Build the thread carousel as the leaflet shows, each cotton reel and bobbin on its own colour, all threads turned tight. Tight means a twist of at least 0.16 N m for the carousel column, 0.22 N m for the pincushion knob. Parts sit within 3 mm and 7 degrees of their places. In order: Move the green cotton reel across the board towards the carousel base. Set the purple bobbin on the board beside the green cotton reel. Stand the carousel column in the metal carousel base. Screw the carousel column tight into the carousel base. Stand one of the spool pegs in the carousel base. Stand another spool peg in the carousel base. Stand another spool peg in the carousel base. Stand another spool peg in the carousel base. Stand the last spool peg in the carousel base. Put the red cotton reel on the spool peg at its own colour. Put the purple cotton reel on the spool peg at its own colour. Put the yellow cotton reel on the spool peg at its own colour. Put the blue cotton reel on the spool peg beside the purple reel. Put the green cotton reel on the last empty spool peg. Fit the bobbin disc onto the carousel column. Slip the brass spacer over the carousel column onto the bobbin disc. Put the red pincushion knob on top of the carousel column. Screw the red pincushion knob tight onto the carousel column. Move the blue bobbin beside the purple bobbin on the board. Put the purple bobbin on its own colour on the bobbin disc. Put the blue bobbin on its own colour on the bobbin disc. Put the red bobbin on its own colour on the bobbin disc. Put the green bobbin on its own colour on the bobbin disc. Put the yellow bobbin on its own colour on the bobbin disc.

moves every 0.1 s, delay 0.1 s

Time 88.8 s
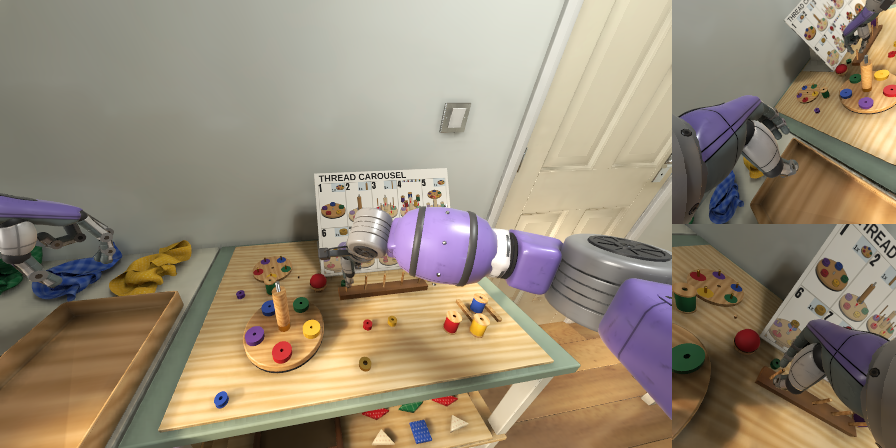C529 R507599359500600501485500599006t515531624i516562625m506544574r490540566e578546299 L399557320500600500463500407044t515483624i524424625m506424625r490460566e376528228 E492529

hold
hold
Rt500505500i500495500
hold
Rt500505500i500495500
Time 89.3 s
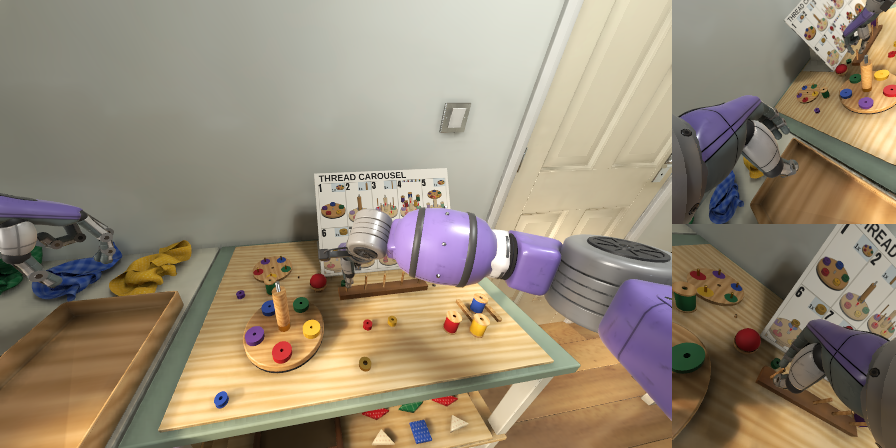C529 R507599359500600501485500599001t515535624i516558626m506544574r490540566e578547299 L399557320500600500463500407044t515483624i524424625m506424625r490460566e376528228 E492529

Rt500504500i501495500
Rt500504500i501495500
Rt500501500
Rt500502499i500497498m500500499r500500499
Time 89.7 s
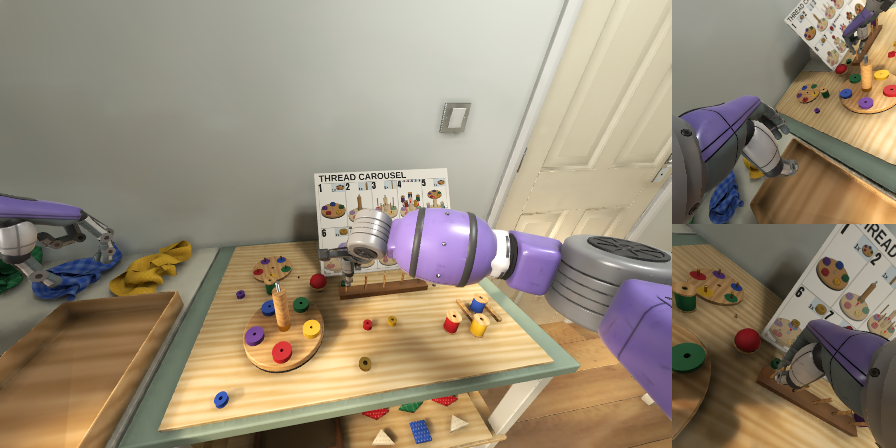C529 R507599359500600501485499599000t515537625i516555626m506544574r490540566e578547299 L399557320500600500463500407044t515483624i524424625m506424625r490460566e376528228 E492529

Rm500500498r500500498
Rt501503499i500498499m500500497
Rr500500498
hold
